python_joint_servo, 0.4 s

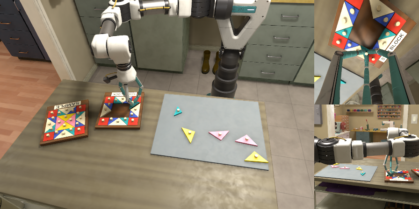R joints 104 74 -96 90 -88 93 6, 515 -443 40, -1 0 -100, -99 -16 1, 7, tips 0 -11 198, 8 5 198, -8 5 198. Torso joints 288. Base. Camera 1143 -126 758, -65 -21 -73, -23 97 -7
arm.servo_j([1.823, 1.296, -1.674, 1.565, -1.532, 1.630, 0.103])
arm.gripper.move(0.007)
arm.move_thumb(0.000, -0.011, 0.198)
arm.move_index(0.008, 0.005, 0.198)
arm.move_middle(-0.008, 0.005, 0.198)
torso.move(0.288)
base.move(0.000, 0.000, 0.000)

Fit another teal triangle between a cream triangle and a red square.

arm.servo_j([1.804, 1.304, -1.678, 1.583, -1.539, 1.602, 0.122])
arm.gripper.move(0.000)
arm.move_thumb(0.000, -0.006, 0.196)
arm.move_index(0.000, 0.000, 0.195)
arm.move_middle(0.000, 0.000, 0.195)
